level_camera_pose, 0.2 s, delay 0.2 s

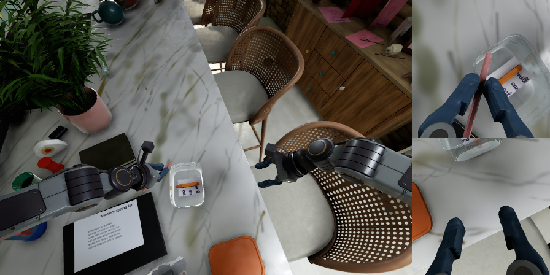R 167 516 167, -58 82 0, 0 0 100, 40. L -142 547 195, 38 80 46, 77 0 -64, 6. Base. Camera 680, 0 87 50, 100 0 0
R542629292442582500500500600040 L464637299538580546577500436006 B500500500

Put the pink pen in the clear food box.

L484645297522583551592500460000
